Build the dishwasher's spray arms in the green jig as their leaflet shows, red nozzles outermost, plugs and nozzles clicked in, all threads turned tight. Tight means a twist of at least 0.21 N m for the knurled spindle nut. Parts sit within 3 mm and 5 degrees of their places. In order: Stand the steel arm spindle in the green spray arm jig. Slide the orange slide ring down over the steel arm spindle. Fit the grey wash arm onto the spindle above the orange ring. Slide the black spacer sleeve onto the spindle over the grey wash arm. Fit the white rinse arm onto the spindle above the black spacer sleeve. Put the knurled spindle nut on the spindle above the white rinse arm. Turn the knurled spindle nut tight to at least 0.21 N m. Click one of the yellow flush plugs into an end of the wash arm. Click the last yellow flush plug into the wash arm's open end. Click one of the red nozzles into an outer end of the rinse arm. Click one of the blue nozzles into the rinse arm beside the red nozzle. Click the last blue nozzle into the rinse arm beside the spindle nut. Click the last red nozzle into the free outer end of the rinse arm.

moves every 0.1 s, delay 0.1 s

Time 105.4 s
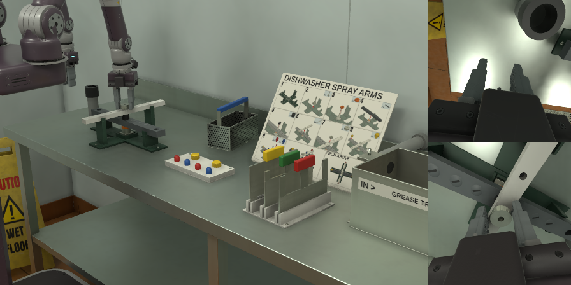C519 R417649792500600500401500517038e404528769 L354641852500600500568500427038e342517833

R500499499500446500500
R500499498500447500500
R500499499500447500500
R500499499500447500500
R499499499500447500500
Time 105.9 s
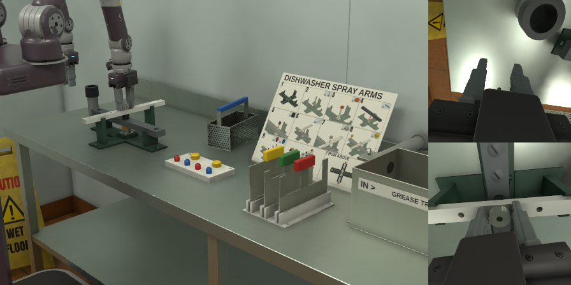C519 R418649793500600500442500419038e404528769 L354641852500600500568500427038e342517833

R499500499500447500500
R500500499500446500500
R500499499500446500500
R500499499500447500500
R500499499500447500500
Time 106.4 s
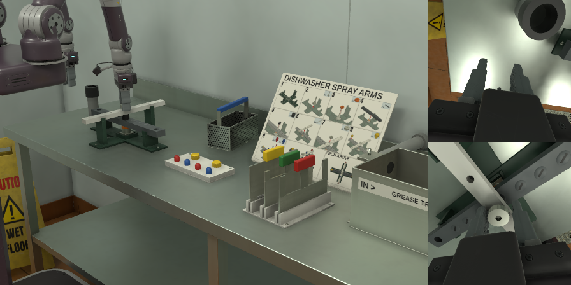C519 R418649793500600500540500408038e404528769 L354641852500600500568500427038e342517833

R500499499500446500500
R499499499500447500462
R499499499500461499500
R500499499500483499500
R500499498500496500500
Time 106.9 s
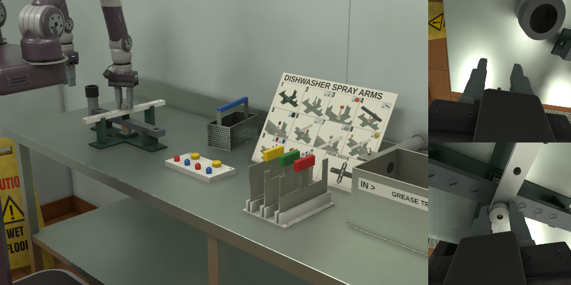C519 R418649793500600500596500473029e404528769 L354641852500600500568500427038e342517833

hold
R500499498500515500500
R500499499500537500500
R500500499500550500500
R500500499500553500500
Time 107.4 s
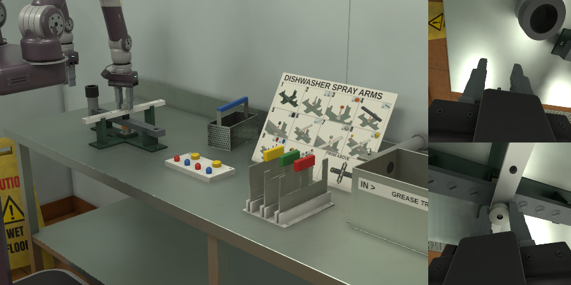C519 R417649793500600500590500456029e404528769 L354641852500600500568500427038e342517833

R501500498500553500500
R501500498501553500500
R501500498500553500500
R501500498500553500500
R501500498500554500500
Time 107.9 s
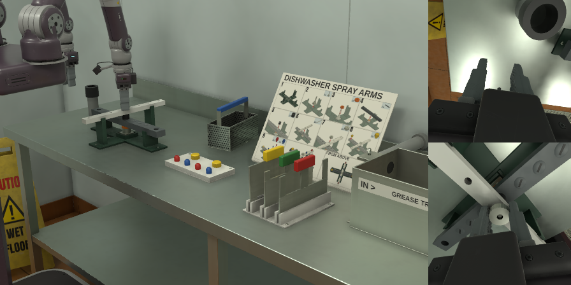C519 R417649793500600500520500402029e404528769 L354641852500600500568500427038e342517833

R501500497500554500500
R501500497500549500500
R501500497500543499500
R500500497500536499500
R499500498500528500500
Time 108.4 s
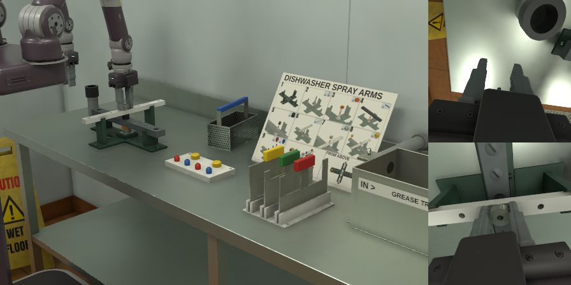C519 R418649793500600500425500434029e404528769 L354641852500600500568500427038e342517833

R500500498500521500500
R500500498500515500500
R500500498500510500500
R500499498500507500500
R500499498500505500500
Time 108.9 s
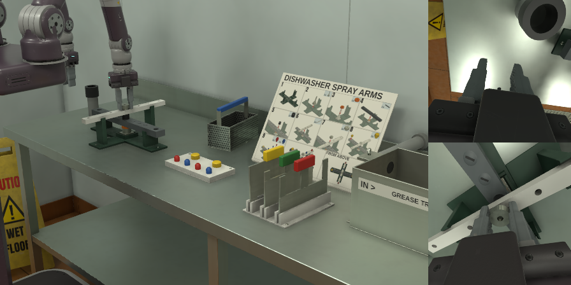C519 R418649793500600500406500465028e404528769 L354641852500600500568500427038e342517833

hold
hold
R500499498500508500500
R500499498500515500500
R500499499500513500500
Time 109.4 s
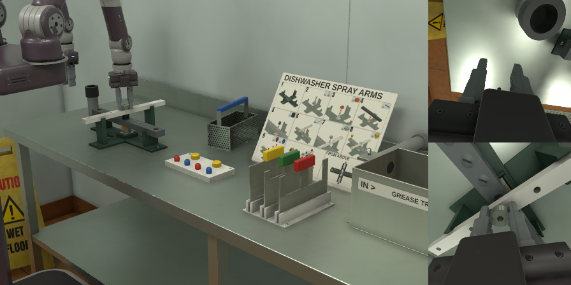C519 R418649793500600500404500473028e404528769 L354641852500600500568500427038e342517833

R500499499500508500500
hold
hold
R500499499500501500514
hold
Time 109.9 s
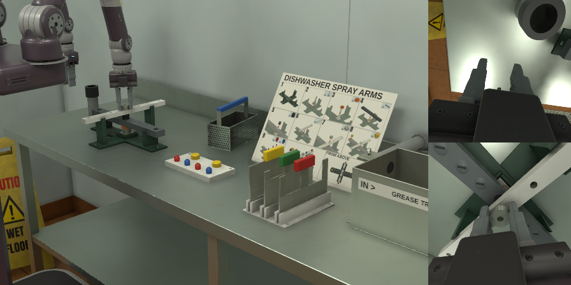C519 R418649793500600500401500485028e404528769 L354641852500600500568500427038e342517833

hold
hold
R500498499501500500510 L499499500
R501487498 L493499505
R504476496 L487499512
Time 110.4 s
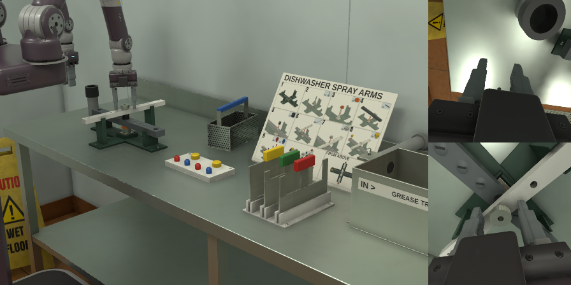C519 R418649793500600500401500486052e404528769 L354641852500600500568500427038e342517833

R517478488500498500500 L483499517
R533487480500496500500 L480499519
R541499474499495500500 L484499516
R544509471499495500500 L489499512
R543513468500494499500 L494499505
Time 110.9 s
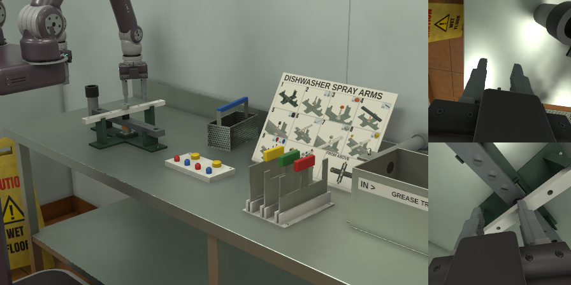C519 R430641785500600500402500481052e411522761 L346641861501600500568499427038e335518838

R542513466500494499500
R539512464500495499500 L499498499
R538513463500495499500
R536513461500495499500
R534513459499495499500
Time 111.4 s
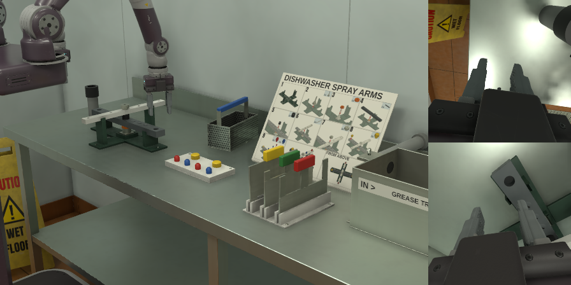C519 R452648767499600501404499471052e427529749 L344641863500600500568500427038e334518839

R532513458499494499500
R530513457500494499500
R528513455500495499500
R526513454499495499500
R523512455499495499500
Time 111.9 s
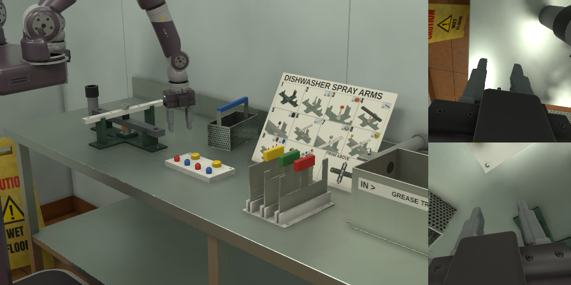C519 R468655746499600501407499462052e439537734 L344641863500600500568500427038e334518839

R520511459500495499500
R515509468500496499500
R509506477499498499500
R504502488499499499500
hold
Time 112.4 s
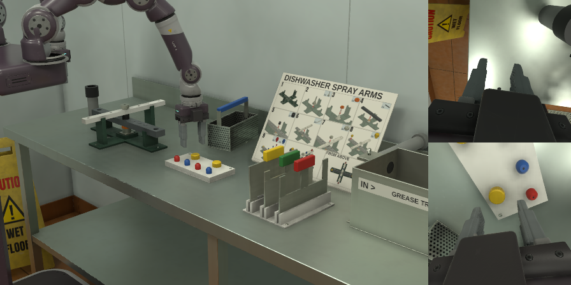C519 R479661725499600501411500455052e445544721 L344641863500600500568500427038e334518839

hold
hold
hold
hold
R501506500
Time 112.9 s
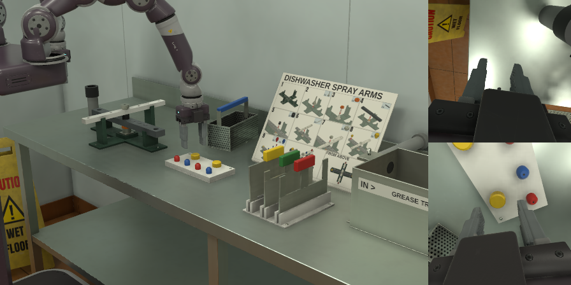C519 R480661724500600501411500454052e445544720 L344641863500600500568500427038e334518839

R502513500499499500500
R501517500
R500518500
R500514499
R499509499
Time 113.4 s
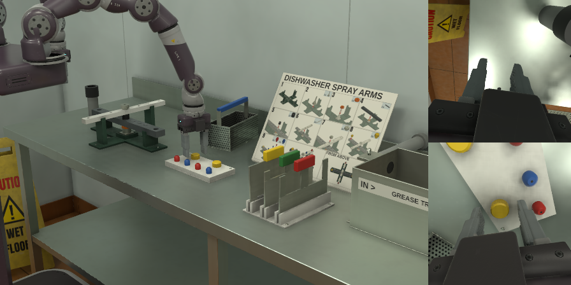C519 R481669724499600500411499454052e446551721 L344641863500600500568500427038e334518839

R499504500
hold
hold
R499499499500500499460
R499499499500500499460
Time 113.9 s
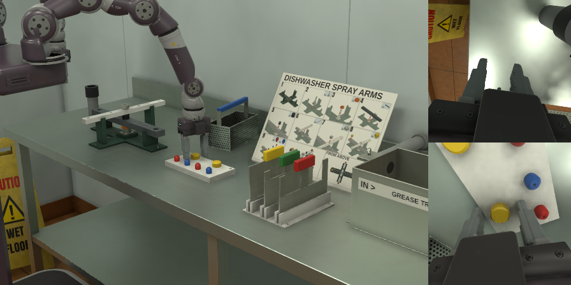C519 R481671724500600500411500454051e447554721 L344641863500600500568500427038e334518839

R499499500500500500462
hold
hold
hold
R499497500
R498486501
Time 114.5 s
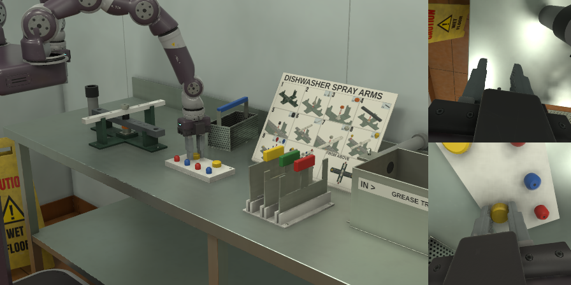C519 R481671724500600500411500454026e447554721 L344641863500600500568500427038e334518839

R496475504500499500500
R489469516
R481469528500498500500
R474475536500497501500
R471481540500497501500
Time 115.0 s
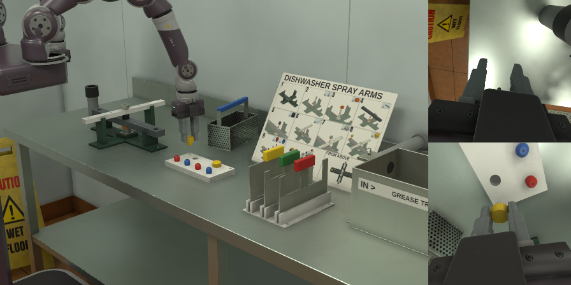C519 R476659731501600499412501452026e443541726 L344641863500600500568500427038e334518839

R468484541501497501500
R467484541501497501500
R467484540
R466485539501498501500
R465485539501497501500
